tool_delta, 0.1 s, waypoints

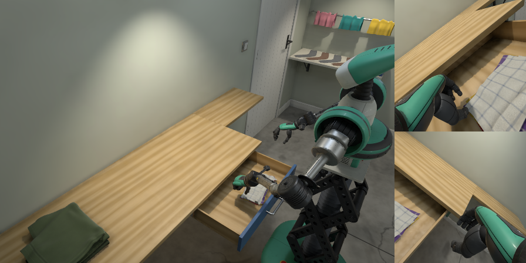R 514 1002 1410, -17 98 -3, -86 -14 49, 37, tips 15 21 124, 21 73 126, 4 73 125, -12 73 122, -27 75 109. L 260 1128 1115, 11 99 8, 65 -1 -76, 17, tips 15 -25 124, 15 -69 125, 6 -43 74, -10 -40 66, -22 -39 59. Base. Camera 1924, 1 56 83, 100 -1 0

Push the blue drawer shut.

R501500500500500500499t500500500i500501500m500500501r499500500l499500500 L506518461500500500501t500500500i500500500m499500500r500500500l500500499 B500500500
